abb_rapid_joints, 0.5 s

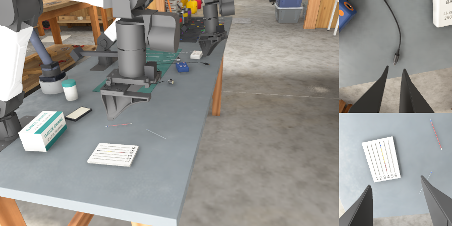R joints 1 29 70 85 90 -4, 399 -298 115, -7 0 -100, -8 100 0, 75. L joints -4 48 53 72 84 -33, 523 338 49, 14 -9 -99, 49 87 -1, 22. Camera 666 -791 403, -24 84 -49, 97 25 -5
T_ROB_R: MoveAbsJ [0.9,29.1,70.1,84.9,90.1,-3.6], vmax, fine, tool0;
T_ROB_R: g_MoveTo 75.0;
T_ROB_L: MoveAbsJ [-3.9,47.6,52.9,71.6,84.2,-32.6], vmax, fine, tool0;
T_ROB_L: g_MoveTo 22.2;

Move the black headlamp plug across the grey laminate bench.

T_ROB_L: MoveAbsJ [-4.0,48.4,52.0,71.4,84.0,-33.8], vmax, fine, tool0;
